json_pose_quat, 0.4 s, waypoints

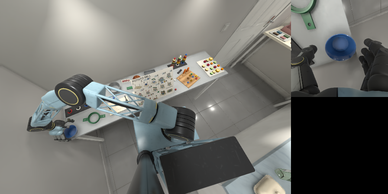R 276 821 87, 0 0 -100, -97 23 0, 135, tips 0 -80 176, 30 78 178, 0 78 178, -30 78 178. Base. Camera 2 191 983, 44 -10 -89, -22 -97 0
{"arm": {"position": [0.276, 0.821, 0.087], "rotation": [0.001, 0.619, -0.785, 0.000], "gripper": 0.135, "thumb": [0.000, -0.080, 0.176], "index": [0.030, 0.078, 0.178], "middle": [0.000, 0.078, 0.178], "ring": [-0.030, 0.078, 0.178]}, "base": [0.000, 0.000, 0.000]}

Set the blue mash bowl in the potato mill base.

{"arm": {"position": [0.275, 0.831, 0.087], "rotation": [0.001, 0.633, -0.774, 0.000], "thumb": [0.000, -0.081, 0.176], "middle": [0.000, 0.079, 0.178]}}
